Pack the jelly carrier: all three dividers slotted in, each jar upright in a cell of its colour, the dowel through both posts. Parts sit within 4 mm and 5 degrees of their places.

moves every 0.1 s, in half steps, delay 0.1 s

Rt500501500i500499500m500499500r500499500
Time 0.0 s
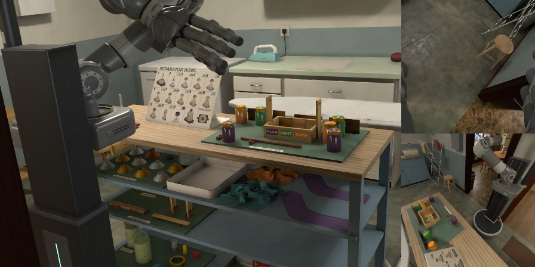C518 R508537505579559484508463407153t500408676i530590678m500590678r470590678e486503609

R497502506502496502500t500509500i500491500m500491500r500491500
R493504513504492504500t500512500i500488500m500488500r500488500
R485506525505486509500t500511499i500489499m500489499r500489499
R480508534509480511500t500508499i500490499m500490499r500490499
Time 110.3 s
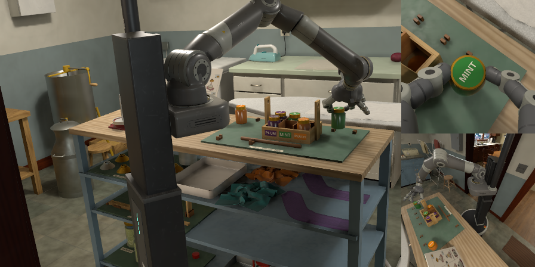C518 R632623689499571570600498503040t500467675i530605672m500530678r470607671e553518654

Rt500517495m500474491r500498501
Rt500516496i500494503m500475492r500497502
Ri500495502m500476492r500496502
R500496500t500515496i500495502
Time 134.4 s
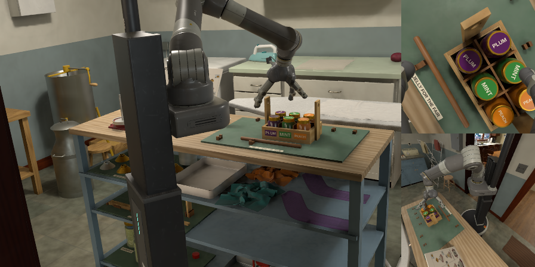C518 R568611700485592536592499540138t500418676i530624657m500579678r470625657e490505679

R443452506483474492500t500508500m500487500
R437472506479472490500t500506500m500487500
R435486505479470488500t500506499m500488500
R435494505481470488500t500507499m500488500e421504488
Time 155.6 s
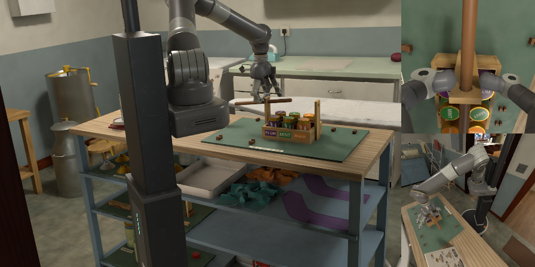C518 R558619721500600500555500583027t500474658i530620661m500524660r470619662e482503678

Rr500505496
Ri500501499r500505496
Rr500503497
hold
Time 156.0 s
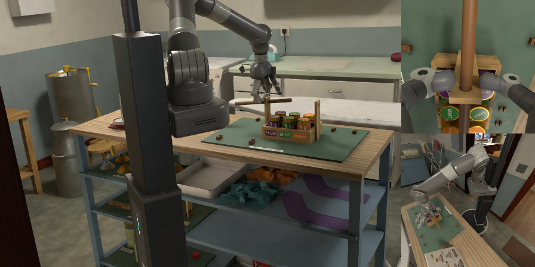C518 R558619721500600500555500583028t500473658i530623658m500524660r470624658e482503678

Ri500502498r500502498
hold
R500496500
R500482500i500503497
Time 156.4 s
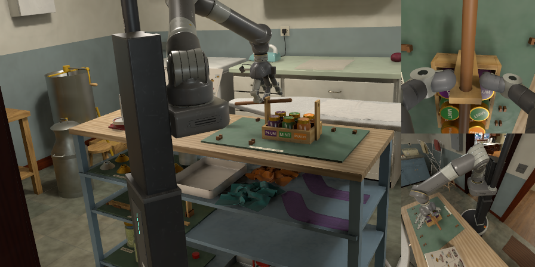C518 R558618721500600500555500583028t500473658i530623659m500524660r470623659e482503678

R500466498
R504450496
R511444493498500498500
R532460479497500494500e499490492
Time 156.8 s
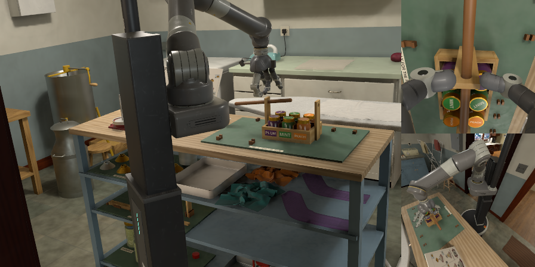C518 R559609721501600500555500583028t500473658i530622659m500524660r470623659e481498675

R550484465493500491500e506504503
R561496458491500489500e513508507
R560498460493500489500e515508508
R545500468495500491500
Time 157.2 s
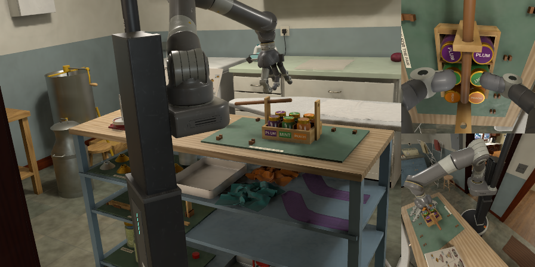C518 R571606713508600495555500583028t500474658i530622659m500524660r470623659e484499676

R528502479495500493500
R513500489
hold
hold
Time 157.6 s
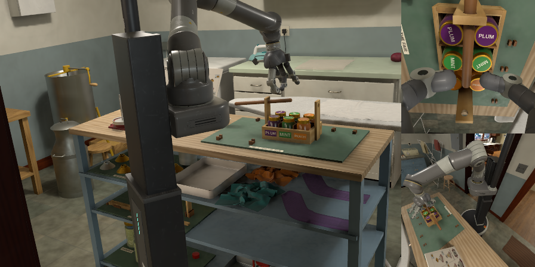C518 R575606710511599492555500583028t500474658i530622659m500524660r470623659e485500676

R500500500
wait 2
R500514500
R500530500
R500538502
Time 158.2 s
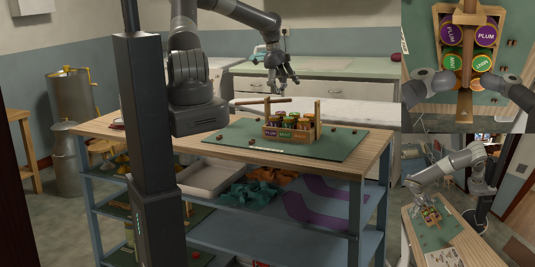C518 R575609710511599492555500583028t500474658i530622659m500524660r470623659e485502677

R500536502
R498530500
R498522498
R500512500
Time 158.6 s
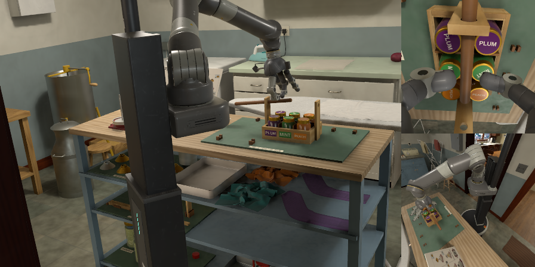C518 R575616710511599492555500583028t500474658i530622659m500524660r470623659e486505679

hold
hold
Rt500504500i500502498m500495500r500502498
Rt500505500
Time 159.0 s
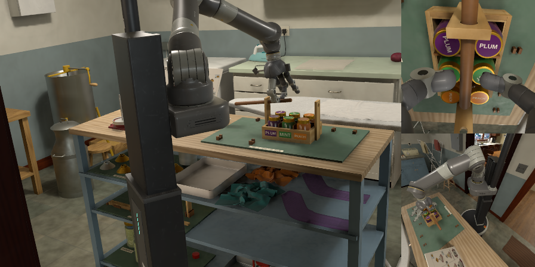C518 R575617710511599492555500583027t500474658i530622659m500524660r470623659e486505679

Rt500505500m500495500
Rt500504500m500495500
Rt500503500m500495500
Rt500503500m500495500
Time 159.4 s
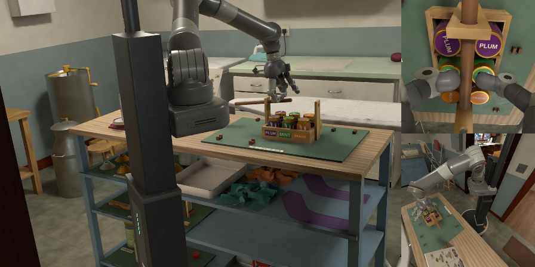C518 R575617710511599492555500583015t500479658i530621660m500517660r470622659e486505679

Rt500504500m500495500
Rt500504500m500495500
Rt500504500m500495500
Rt500500499m500499499
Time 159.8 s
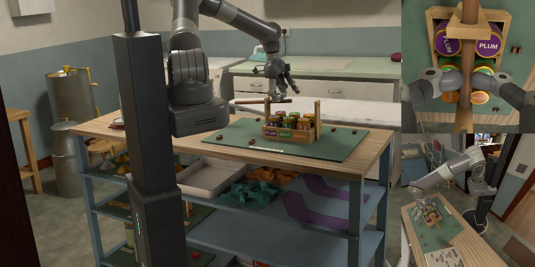C518 R575617710511599492555500583008t500482659i530621660m500513661r470622659e486505679

Rt500501498i500502498m500496497r500501499
Rt500503497i500499501m500493495r500498502
R500500498t500505497i500494505m500492495r500494505
R502502496504500502500i500492506m500492496r500491507
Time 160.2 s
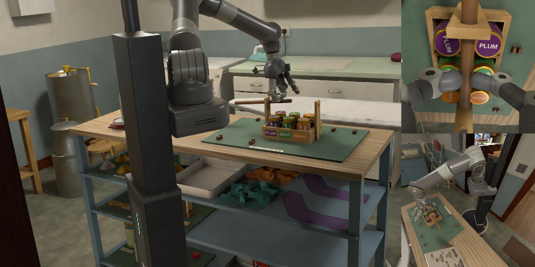C518 R575617710511599492555500583008t500481658i530619662m500513660r470619662e486505679

R506502497505500507500i500491506r500491507
R509502495505500509500i500493505r500494504
R509504495505500509500i500492505r500497502
R507504495505500509500t500506497i500492505
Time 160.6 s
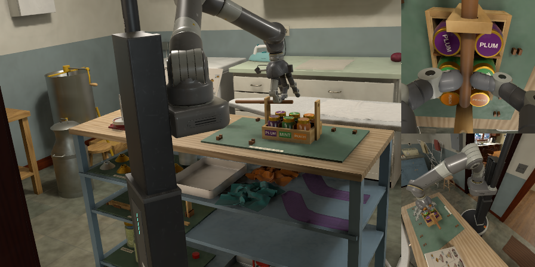C518 R577618709506600496555500583008t500481658i530609669m500513660r470609669e492503678

R509502495505500507500r500496502
R515504491505500507500i500494503e524500496
R522504486505500507500e528502497
R535502475i500496502r500495503
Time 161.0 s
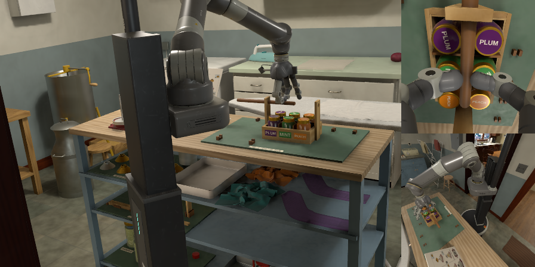C518 R580619707501600500555500583008t500481658i530601674m500513660r470605672e497503677

R545500468i500495502r500494503
R552500465
R552500465
R543500470i500497501r500497501
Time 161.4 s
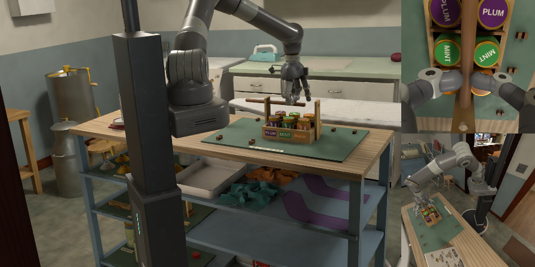C518 R589619701500600500555500583008t500482659i530597675m500513660r470599674e504503676

R532498477r500496501
R517498488
hold
R500500498
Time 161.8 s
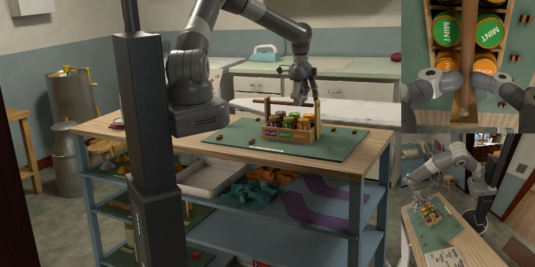C518 R595619697500600500555500583008t500482659i530594676m500513660r470595676e510504675

hold
hold
hold
R504498498
R509496495
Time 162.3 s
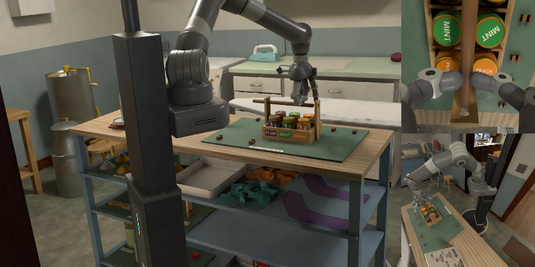C518 R595619697500600500555500583008t500482659i530594676m500513660r470595676e510504675

R511498491e506506503
R513498491
R513500491
R513500491
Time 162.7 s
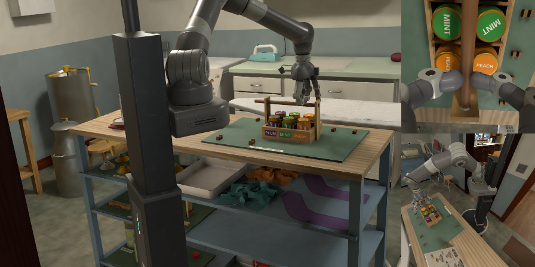C518 R598618696500600500555500583008t500482659i530594676m500513660r470595676e512505675

R515500488
R520500486
R522500484
R522500486
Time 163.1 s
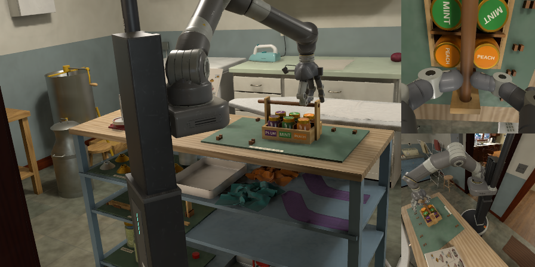C518 R601618693500600500555500583008t500482659i530594676m500513660r470595676e515505674

R513498491
hold
R500500500
hold
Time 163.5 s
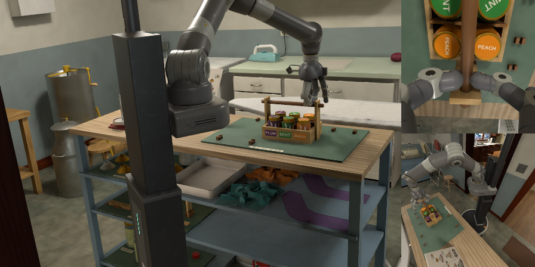C518 R604618691500600500555500583008t500482659i530594676m500513660r470595676e516505673

hold
hold
Rt500503499m500496498
Rt500501500m500499500
Rt500498500m500502500
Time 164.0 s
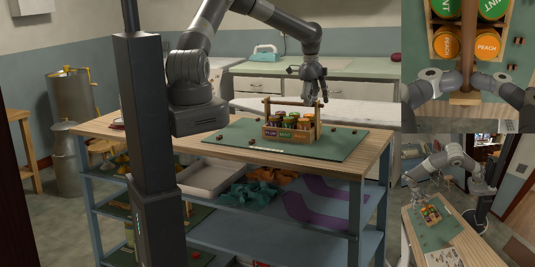C518 R604618691500600500555500583008t500481659i530594676m500513660r470595676e517505673

Rt500497500m500503500
Rt500495500m500505500
Rt500492500i500514493m500510500r500513493
Rt500494499i500517491r500520489
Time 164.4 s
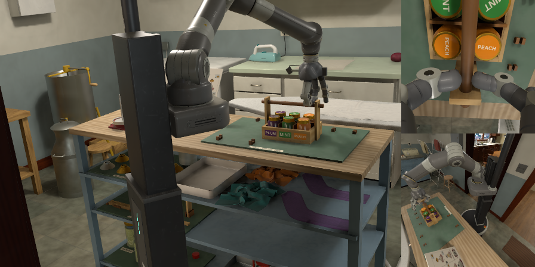C518 R604618691500600500555500583015t500478659i530594676m500516661r470595676e517505673

Ri500521488
Ri500518488r500517488
Ri500513490r500511491
Ri500508493r500509493
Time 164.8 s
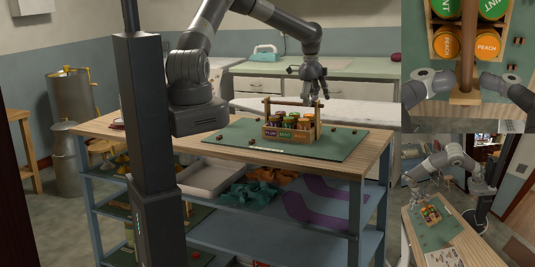C518 R604618691500600500555500583027t500474658i530619662m500524661r470617663e517505673

Rr500505496
hold
Rt500501500
hold
hold
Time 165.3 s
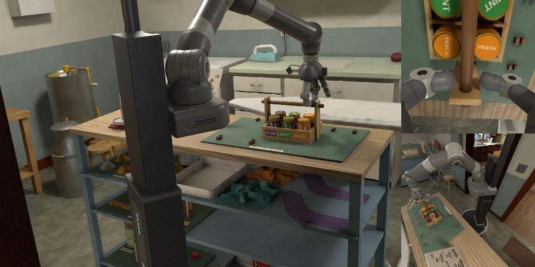C518 R604618691500600500555500583027t500474658i530624657m500524661r470624657e517505673

R500482500
R498464498
R494446495500504500500
R489438491500508500500t500496500m500504499e477472488
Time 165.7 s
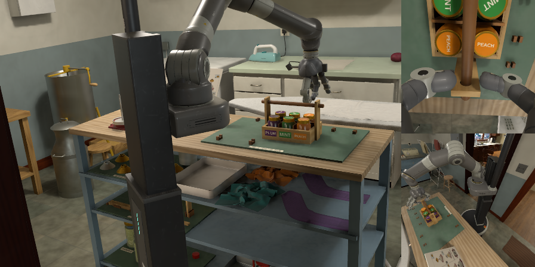C518 R603613691500600500555500583027t500474658i530624657m500524661r470624657e516503672

R474438479500518502500t500489502m500512502e463466488
R461440468500528502500t500485508m500516509
R454438463500534500500
R454440463498534500500t500492506
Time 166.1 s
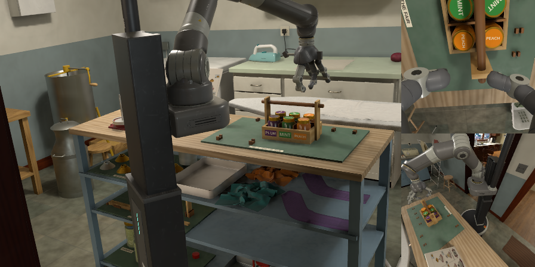C518 R597599686500600501568499573050t500464662i530624657m500536666r470624657e508495669

R457444467498530502500
R463452472498528502500e458474482
R472464477498522502500e467484489
R481476486500512502500e481490492
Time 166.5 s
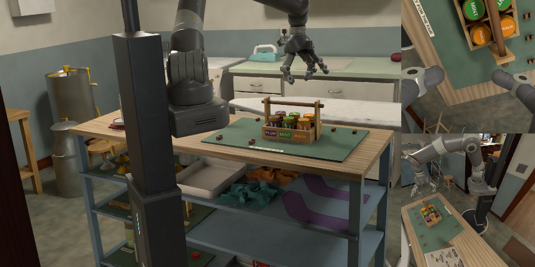C518 R587587679501600500584499554060t500458667i530624657m500540669r470624657e495486663

R493490493500506502500
Rt500499500
hold
R500500500
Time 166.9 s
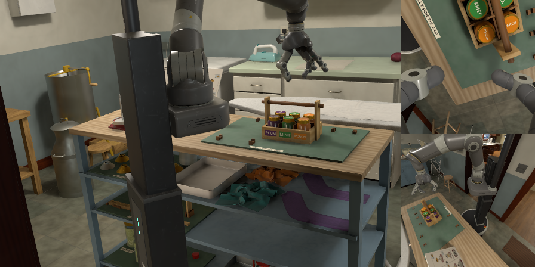C518 R586586678500600500585500552060t500457667i530624657m500540669r470624657e494485663

hold
hold
hold
hold
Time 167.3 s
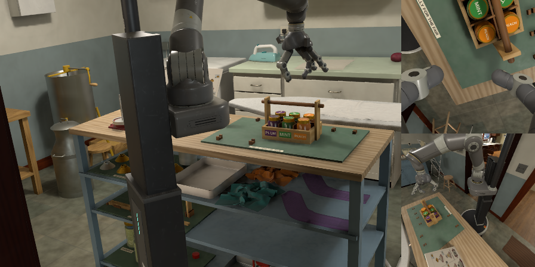C518 R586586678500600500585500552061t500457667i530624657m500540669r470624657e494485663

hold
hold
hold
hold
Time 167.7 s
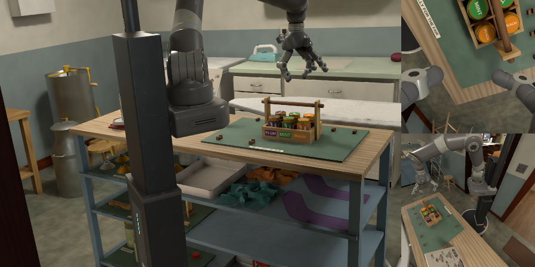C518 R586586678500600500585500552061t500457667i530624657m500540669r470624657e494485663

done
